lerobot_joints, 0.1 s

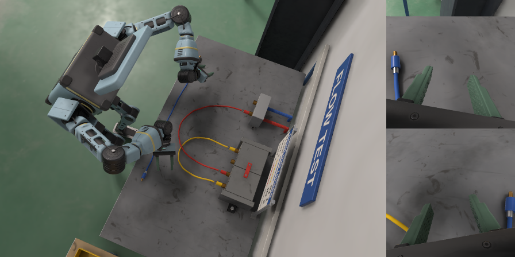R joints 144 27 -121 109 -111 107 141, 546 -270 87, 35 -73 -59, -90 -43 -1, 56. L joints 146 39 -125 114 -117 106 137, 537 344 89, 34 74 -58, 91 -41 1, 55. Torso joints 347. Base. Camera 773 -671 1737, -10 37 -93, 93 37 5
{"right_j1.pos": 143.7, "right_j2.pos": 27.2, "right_j3.pos": -120.8, "right_j4.pos": 109.2, "right_j5.pos": -111.2, "right_j6.pos": 107.3, "right_j7.pos": 140.8, "right_grip.pos": 51, "left_j1.pos": 146.3, "left_j2.pos": 38.6, "left_j3.pos": -124.6, "left_j4.pos": 114.4, "left_j5.pos": -116.8, "left_j6.pos": 105.6, "left_j7.pos": 136.6, "left_grip.pos": 50, "t1.pos": 347.1, "forward.pos": 0.0, "left.pos": 0.0, "turn_left.pos": 0.0}

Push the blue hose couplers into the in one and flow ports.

{"right_j1.pos": 145.2, "right_j2.pos": 27.6, "right_j3.pos": -122.8, "right_j4.pos": 111.2, "right_j5.pos": -103.8, "right_j6.pos": 109.7, "right_j7.pos": 149.4, "right_grip.pos": 51, "left_j1.pos": 146.5, "left_j2.pos": 40.7, "left_j3.pos": -125.4, "left_j4.pos": 116.3, "left_j5.pos": -111.8, "left_j6.pos": 110.2, "left_j7.pos": 144.2, "left_grip.pos": 50, "t1.pos": 347.8, "forward.pos": 0.0, "left.pos": 0.0, "turn_left.pos": 0.0}
